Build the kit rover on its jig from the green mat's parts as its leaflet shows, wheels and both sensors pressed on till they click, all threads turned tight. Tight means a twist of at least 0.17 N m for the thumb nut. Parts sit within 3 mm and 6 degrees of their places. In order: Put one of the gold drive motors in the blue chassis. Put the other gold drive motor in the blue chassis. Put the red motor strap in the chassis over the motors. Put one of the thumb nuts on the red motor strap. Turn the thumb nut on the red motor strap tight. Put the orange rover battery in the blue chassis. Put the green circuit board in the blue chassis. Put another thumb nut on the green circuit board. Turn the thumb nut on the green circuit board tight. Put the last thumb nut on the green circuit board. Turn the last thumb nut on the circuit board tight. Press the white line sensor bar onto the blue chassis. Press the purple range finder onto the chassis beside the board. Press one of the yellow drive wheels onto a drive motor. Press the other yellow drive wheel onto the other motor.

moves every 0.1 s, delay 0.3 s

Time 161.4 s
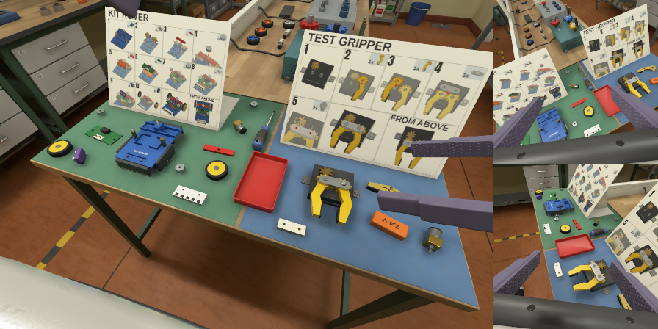C549 R555566306438558553569508572128e616585227 L460518331543566561579505439128e370511265 E517549

hold
L500501501
L498506504
L496514508499502500500
L494524512498503501500
L493534516497504501500
L495542517497505502500
L498549515497506502500
L502554511496507502500
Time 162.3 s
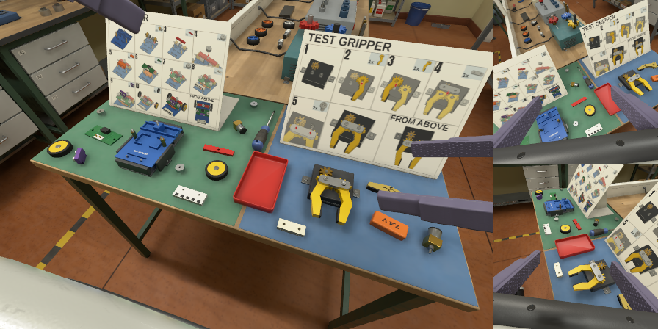C549 R555566306438558553569508572128e616585227 L458524335544567559577505437128e369517268 E517549

L507556507496509502500
L512555503497509501500e509549512
L516551499498509501500e511549510
L517544495498509501500e511541506
L516535493498507500500e511533503
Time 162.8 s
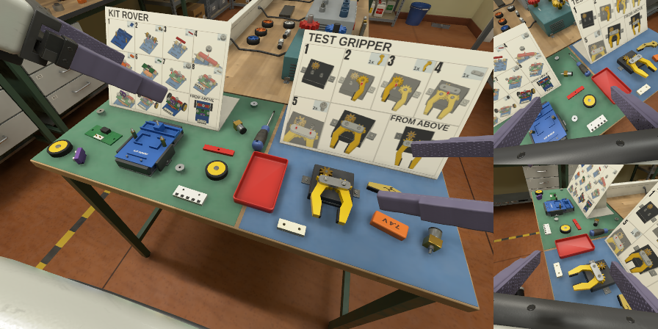C549 R555566306438558553569508572128e617585227 L458552342550572548568502426128e369541277 E517549

L514526493499506500500e510526502
L509517495500504500500e508516501
L504508498e504508500
hold
hold
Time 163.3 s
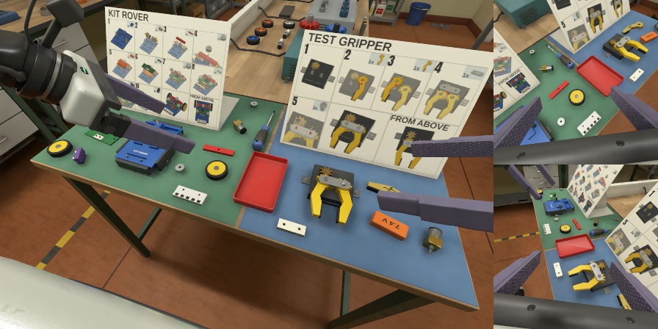C549 R555566306438558553569508572128e617585227 L467574339556574537555500417128e375563280 E517549

hold
hold
R498500500
R496499501499500498500e504493504
R493499501498499497500e508487507
R492500501498499496500e510484508
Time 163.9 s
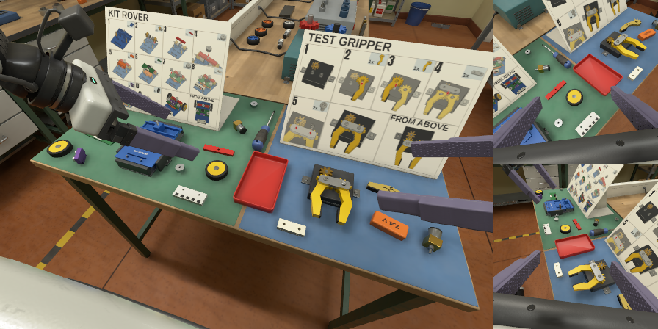C549 R555566306438558553569508572128e616585227 L468576339556574537555500416128e376565280 E517549

R491501502497500495500e512480509
R491502502497500494500e512476509
R493504501496501494500e513473507 L500500500
R496506500496503493500e514470505
R500507500495505493500e514467503
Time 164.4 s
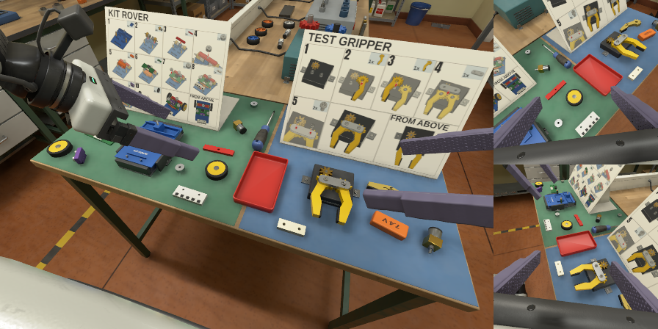C549 R550566307443565550569505572128e621577231 L468576339556574537555500416128e376565280 E517549

R505509500495506493500e512466500
R509510500495507493500e512467496
R513510500495509494500e511468493
R516509500496510495500e509470490
R518509499496511496500e507473489
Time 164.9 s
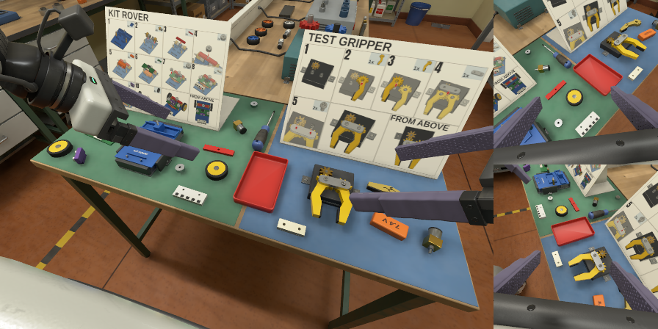C549 R550570307456576548575502566128e628560234 L468576339556574537555500416128e376565280 E517549

R519508499496511497500e506475488
R519507499497510498500e503480489
R517505499498509498500e504485488
R514505498498508499500e502487491
R511503499498506500500e503491491
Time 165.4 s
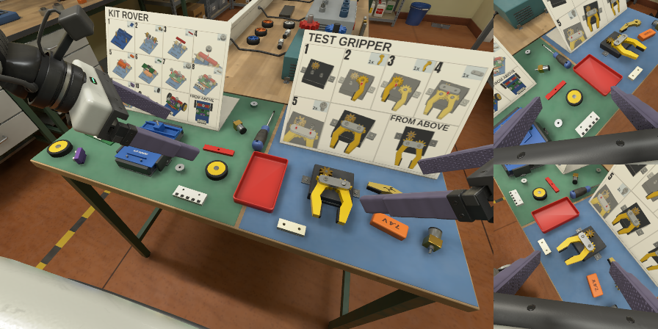C549 R560575307472583548587500549128e632544229 L468576339556574537555500416128e376565280 E517549

R507502499499504500500e501495495
R504501499
hold
hold
hold
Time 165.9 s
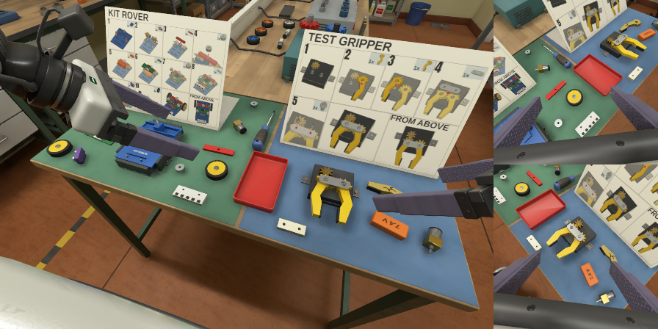C549 R566577306479585549592500539128e633538224 L468576339556574537555500416128e376565280 E517549

B500500504
B500500511
B500500519
B500500526
R499500501 B500500534
L499500500 B500500542
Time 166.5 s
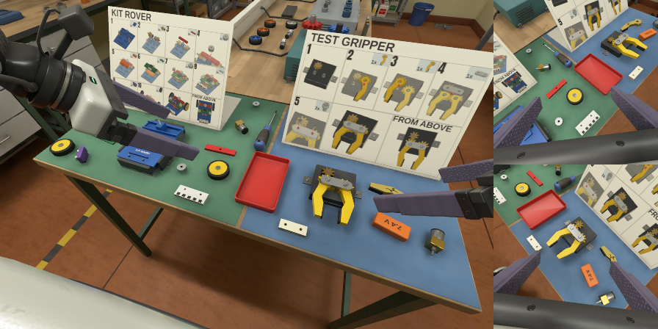C549 R566577306479585549592500539128e633538224 L468576339556574537555500416128e376565280 E517549

B500500549
B500500555
B500500560
B500500565
B500500570
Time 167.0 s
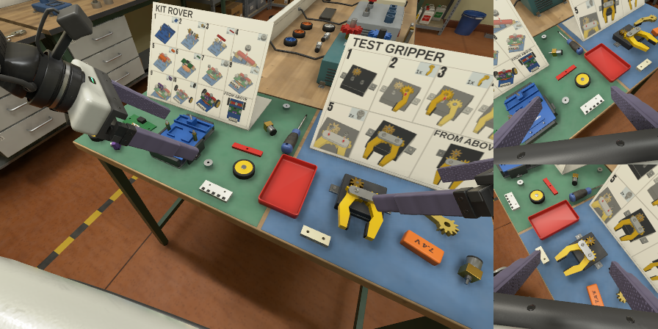C549 R566577307479585549592500539128e633538224 L468576339556574537555500416128e376565280 E517549

L499500500 B500500574
R499500500 B500500577
B500500579
B500500580
B500500581
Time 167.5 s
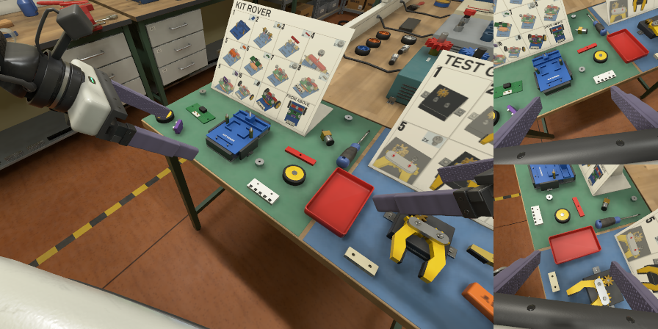C549 R566577307479585549592500539128e633538224 L468576339556574537555500416128e376566279 E517549

L500500499 B500500581
B500500580
B500500578
B500500575
B500500572
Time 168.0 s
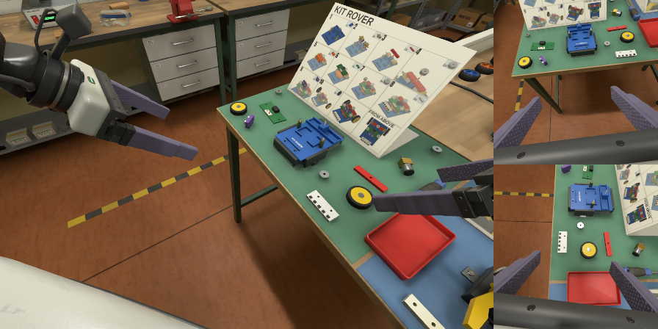C549 R566577307479585549592500539128e633538225 L468576339556574537555500416128e376566279 E517549

B500500568
B500500563
B500500557
B500500551
R501500500 L501500500 B500500545
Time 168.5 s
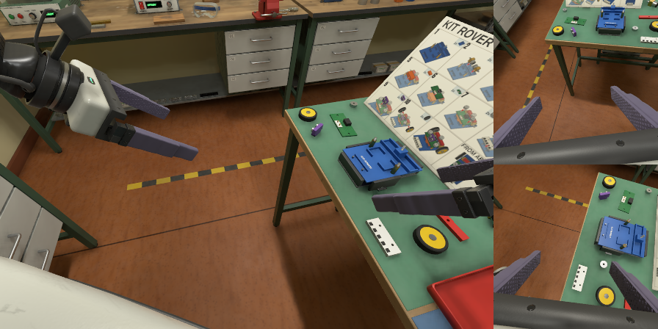C549 R566577307479585549592500539128e633538225 L468576339557574537555500416128e376566279 E517549

B500500538
B500500530
B500500522
B500500514
R501500499 L501500501 B500500506
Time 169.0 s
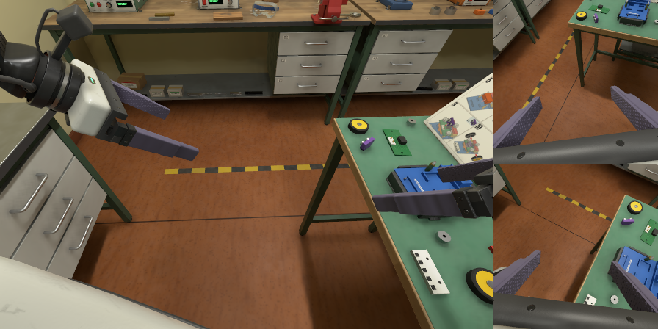C549 R566577307479585549592500539128e633538224 L468576339556574537555500416128e376566280 E517549

B504500501
B514500500
B526500500
B537500501
B546500501
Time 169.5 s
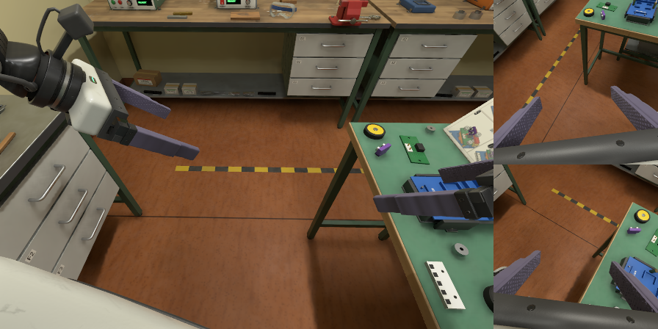C549 R566577307479585549592500539128e634538224 L468576339556574537555500416128e376565280 E517549

B553500501
B559500500
B563500500
B564500501
B563500501
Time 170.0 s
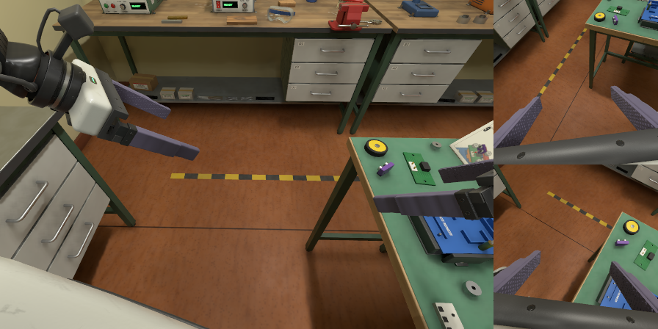C549 R566577307479585549592500539128e634538224 L468576339556574537555500416128e376565280 E517549

B560500501
B556500500
B549500500
B540500500
B530500501
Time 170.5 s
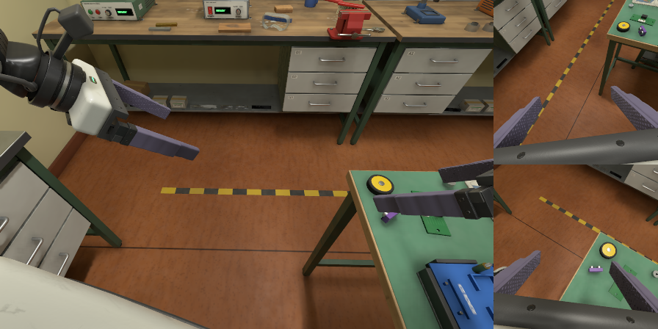C549 R566577306479585549592500539128e633538224 L468576339556574537555500416128e376565280 E517549

B519500501
B508500500
B501500495
B499500488
B499500478
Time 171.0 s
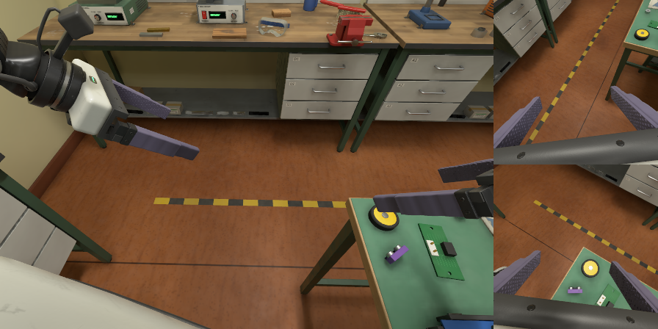C550 R566577306479585549592500539128e633538223 L468576339556574536555500416128e376565279 E517549

R501500500 B500500469
L501500500 B501500460
B501500452
L501500500500501500500 B500500445
B500500439
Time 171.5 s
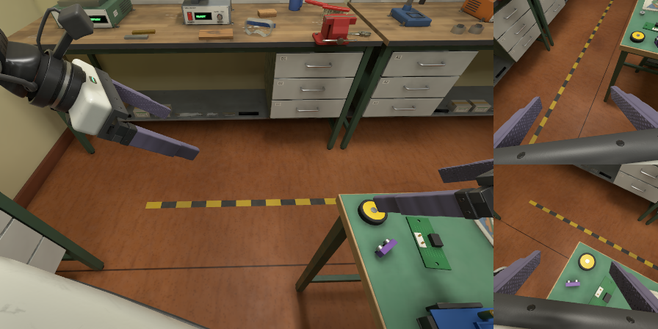C549 R566577306479585549592500539128e633538224 L468576339556574537555500416128e376565280 E517549

B500500433
R501500500 B500500428
B500500424
B500500422
L501500500 B500500421
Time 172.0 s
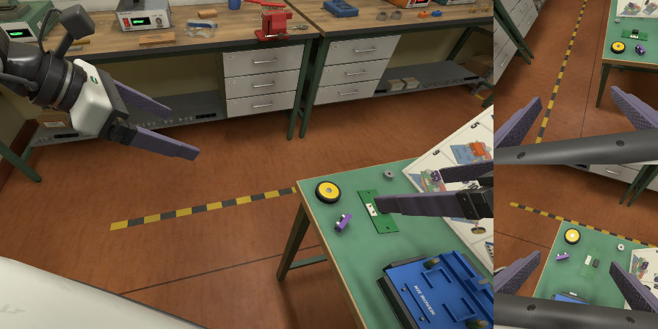C549 R566577306479585549592500539128e634538224 L469576339557574536554500416128e376565280 E517549

B500500421
B500500422
B500500424
B500500427
B500500431
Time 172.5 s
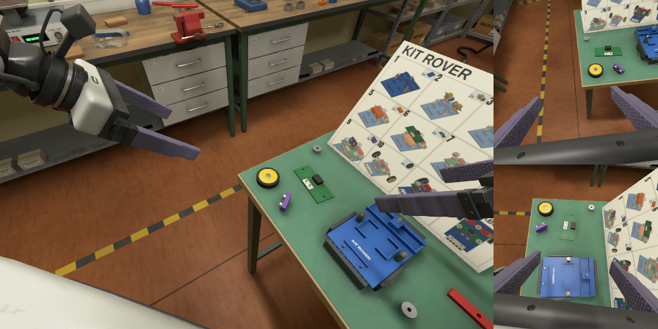C549 R566577306479585549592500539128e634538223 L469576339557574536554500416128e376565280 E517549

B500500436
L499500500 B500500442
B500500450
R499500500 B500500458
B500500466
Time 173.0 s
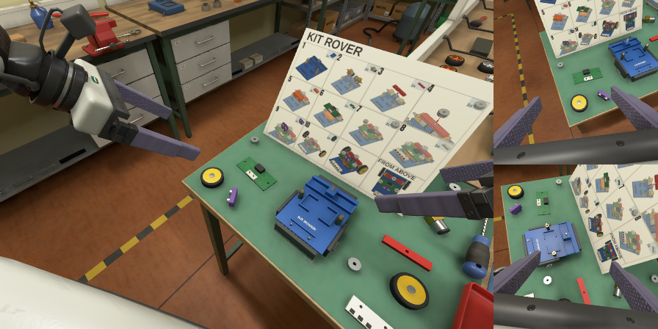C549 R566577306479585549592500539128e634538220 L469576339557574536554500416128e377565283 E517549

B500500475
L499499500 B500500484
R499500501 L498499500500499500500 B500500493
L499500500
hold
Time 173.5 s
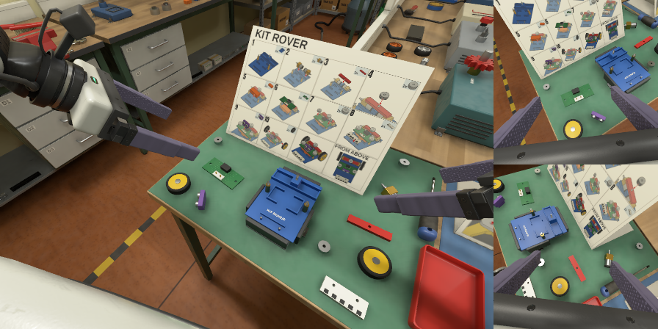C549 R566577306479585549592500539128e633538224 L468576339557574536554500416128e376565280 E517549

hold
hold
E493502
E470507
E439514
E413520
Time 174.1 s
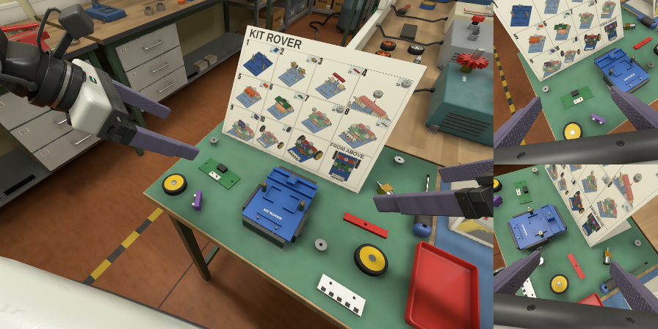C549 R566577307479585549592500539128e633538224 L468576339556574537555500416128e376565280 E517549

E405522
E419519
E449512
hold
hold
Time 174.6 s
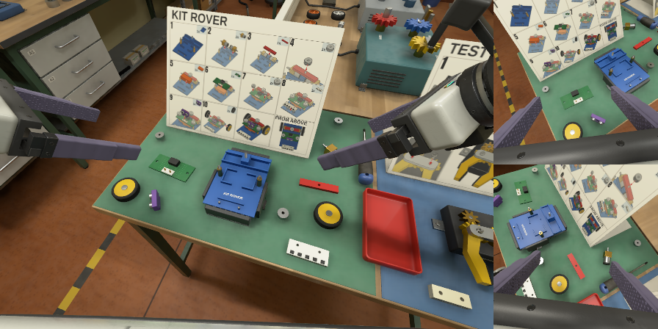C554 R540576324465585540575500566128e630537267 L437575324542574552578500438128e368564239 E499554

hold
hold
hold
hold
R503508508500501500460
R506517518501501501460
